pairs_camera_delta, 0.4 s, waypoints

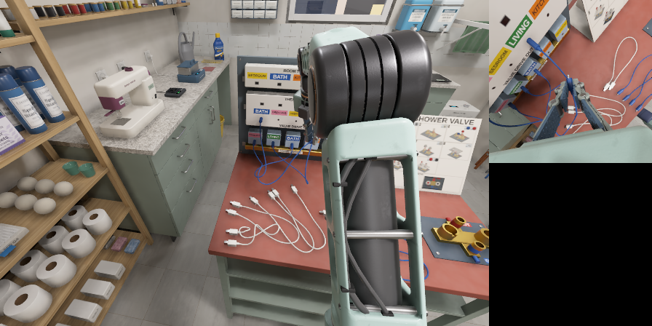R 238 -89 723, 25 59 77, 70 44 -56, 13. Base. Camera 636, 0 -77 -64

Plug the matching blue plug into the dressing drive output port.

position x=-75 y=-56 z=+44 rotation rx=+4.3 ry=-21.3 rz=-18.8 grip=-6 | base forward=+0 left=+0 turn_left=+0.0
